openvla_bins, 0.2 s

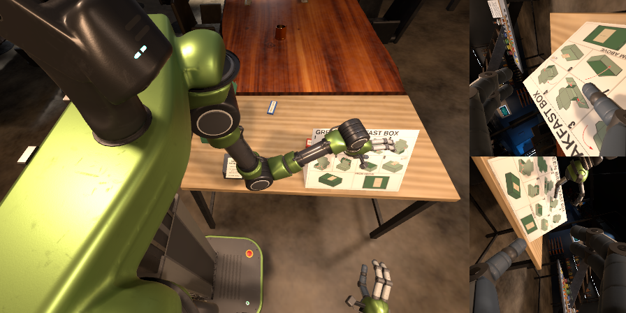R 437 357 725, 27 -79 55, 10 -55 -83, 56, tips 0 -37 146, 12 36 147, -12 36 146. L 551 -17 873, 91 14 40, -42 34 84, 90, tips 0 54 146, 12 -52 147, -12 -53 147. Base. Camera 1817, -7 -56 -82

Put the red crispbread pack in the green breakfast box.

128 128 128 128 128 128 113 128 128 128 128 128 128 128 128 128 144 94 119 119 128 115 181 128 128 128 128 128 128 128 128 128 128 128 128
